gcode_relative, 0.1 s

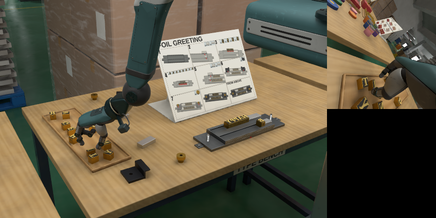R 512 388 897, 24 2 -97, 63 76 17, 21, tips 15 22 125, 15 72 126, 7 43 74. Base. Camera -369 705 1450, 76 -49 -43, -54 -84 1

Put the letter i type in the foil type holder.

G91 G1 X0.0 Y0.8 Z-0.2 A-3.5 B-4.0 C5.5 S20.8
